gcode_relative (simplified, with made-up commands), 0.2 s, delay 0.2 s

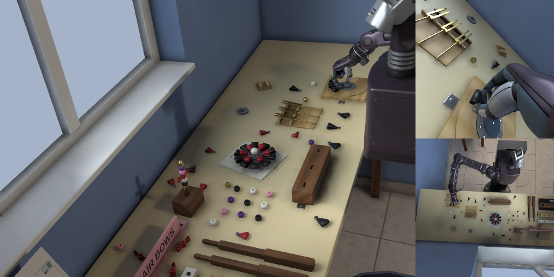R 290 -520 60, 1 0 -100, 100 -2 1, 8, tips 13 24 105, 13 52 105, 5 37 60, -8 34 53, -18 33 48. Base. Camera -41 1184 1021, 39 -73 -55, -91 -39 -13

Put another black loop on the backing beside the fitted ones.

G91 G1 X-0.2 Y0.6 Z-0.1 A0.0 B0.0 C0.0 S0.0
